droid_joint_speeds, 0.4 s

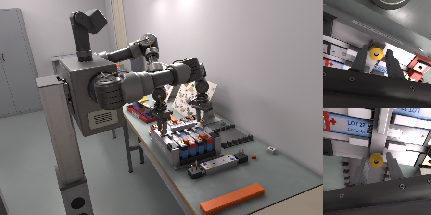R joints 93 -4 -114 54 -72 17 134, 617 -48 126, 0 0 -100, -27 96 0, 36. L joints 107 -11 -122 111 -52 4 -146, 376 -23 126, 0 0 -100, -9 100 0, 36. Torso joints 839. Base. Camera -150 -1124 726, 41 84 -36, 88 -46 -8

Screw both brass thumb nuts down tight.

[0.17, -0.05, -0.49, 0.20, 0.44, 0.33, -1.62, 0.67, -0.15, 0.05, 0.18, -0.04, -0.27, -0.05, 1.91, 0.67, 0.006, 0.000, 0.000, 0.000]
